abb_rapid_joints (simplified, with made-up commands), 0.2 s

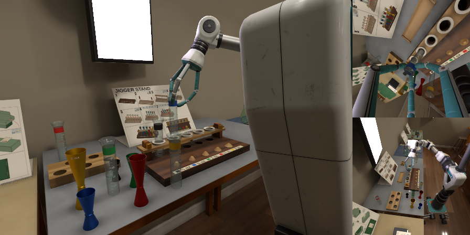R joints 116 69 -89 112 -68 77 45, 497 -167 217, 20 43 -88, -98 6 -20, 28, tips 0 -21 198, 17 9 199, -18 11 199. Torso joints 253. Base. Camera -12 303 308, 71 -67 -21, -69 -72 -3
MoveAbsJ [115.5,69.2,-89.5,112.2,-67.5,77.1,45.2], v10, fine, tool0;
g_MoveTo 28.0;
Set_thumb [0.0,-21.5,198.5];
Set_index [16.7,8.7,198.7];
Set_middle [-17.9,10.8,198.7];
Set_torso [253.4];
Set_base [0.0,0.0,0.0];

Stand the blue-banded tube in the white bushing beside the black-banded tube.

MoveAbsJ [115.3,69.0,-89.5,112.7,-68.0,76.6,45.7], v20, fine, tool0;
g_MoveTo 12.9;
Set_thumb [-1.0,-7.6,194.5];
Set_index [12.6,5.2,197.4];
Set_middle [-5.2,-3.9,192.7];
